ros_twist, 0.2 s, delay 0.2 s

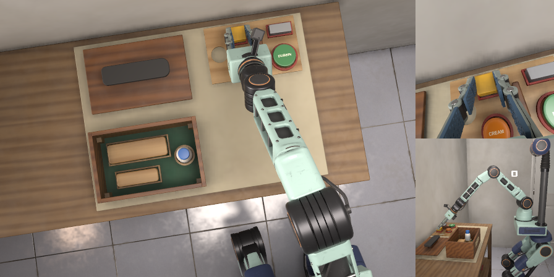R 730 66 58, 66 -4 -75, -7 -100 0, 35. Base. Camera 389 236 1406, 7 -3 -100, -22 -98 1

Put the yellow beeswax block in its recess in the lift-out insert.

twist: {linear: {x: 0.000, y: -0.001, z: -0.025}, angular: {x: 0.00, y: -0.02, z: 0.00}}
gripper: {position: 0.025}
cmd_vel: {linear: {x: 0.000, y: 0.000}, angular: {z: 0.00}}
